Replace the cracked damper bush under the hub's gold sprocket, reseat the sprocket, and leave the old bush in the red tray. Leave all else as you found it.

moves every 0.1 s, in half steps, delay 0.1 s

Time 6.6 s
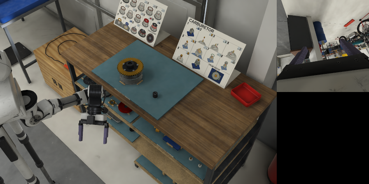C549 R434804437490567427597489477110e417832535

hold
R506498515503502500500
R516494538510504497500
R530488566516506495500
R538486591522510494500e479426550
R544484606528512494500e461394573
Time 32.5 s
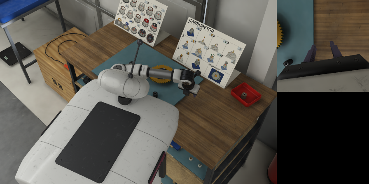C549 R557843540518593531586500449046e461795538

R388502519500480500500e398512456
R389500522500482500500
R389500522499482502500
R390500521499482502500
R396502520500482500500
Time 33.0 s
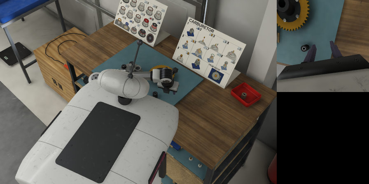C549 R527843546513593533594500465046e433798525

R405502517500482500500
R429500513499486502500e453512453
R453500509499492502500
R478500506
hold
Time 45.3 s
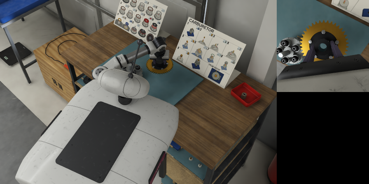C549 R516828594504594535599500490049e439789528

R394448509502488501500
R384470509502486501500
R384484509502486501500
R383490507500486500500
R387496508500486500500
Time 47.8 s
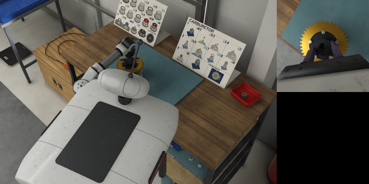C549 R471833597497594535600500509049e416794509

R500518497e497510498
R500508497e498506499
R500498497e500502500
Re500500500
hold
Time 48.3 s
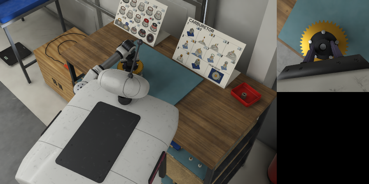C549 R471837597497594535600500509049e415797509

R501502498500500500513
hold
hold
hold
R500500500
R500482500
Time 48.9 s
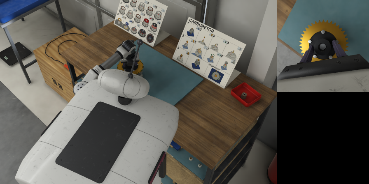C549 R471837597497594535600500508062e415798510

R498462499500500500540
R501436488500500500540
R502422474500500500534
R505422451
R506436431
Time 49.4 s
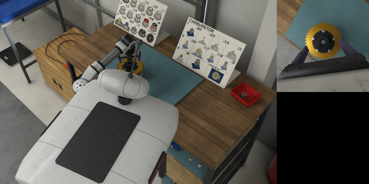C549 R472823594497593536600500508102e415791509

R505450425
R504462432
R504472450
R503482467
R501492483
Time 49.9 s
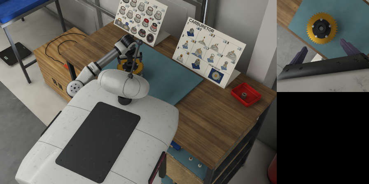C549 R473811577497593536600500508110e411785500

hold
hold
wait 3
R500502503
hold
hold
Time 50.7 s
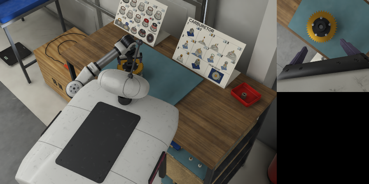C549 R473811576497593535600500508110e410784499

hold
hold
hold
hold
hold
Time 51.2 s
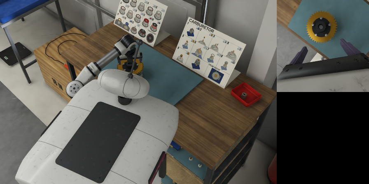C549 R473811576497593535600500508110e410784500

hold
hold
hold
hold
hold
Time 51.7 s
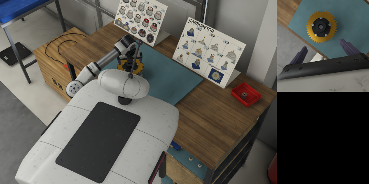C549 R473811576497593535600500508110e410784500

done
